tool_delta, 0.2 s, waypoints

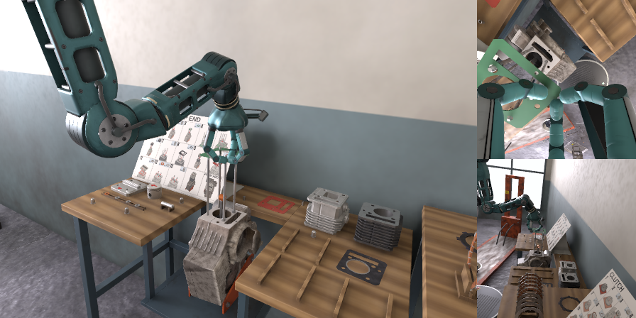R -16 257 735, 3 100 1, -28 2 -96, 14, tips 0 -22 137, 12 7 134, -8 5 137. Base. Camera 485, 1 32 95, 100 -4 0

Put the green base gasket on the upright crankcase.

R499501530499501500486t500505497i500500499m505497496 B500500500
